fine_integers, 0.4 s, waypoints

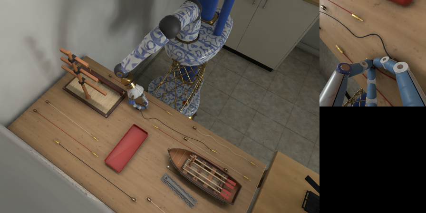R 551 37 28, 2 57 -82, -1 -82 -57, 7, tips 0 -10 146, 11 3 145, -12 4 145. Base. Camera 1037 388 1152, -42 -22 -88, -55 83 6
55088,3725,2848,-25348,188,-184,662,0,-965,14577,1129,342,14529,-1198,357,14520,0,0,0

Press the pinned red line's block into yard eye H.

53853,3685,1688,-25352,175,-153,0,0,383,13807,-780,-420,13372,684,-400,13449,-4,3,2
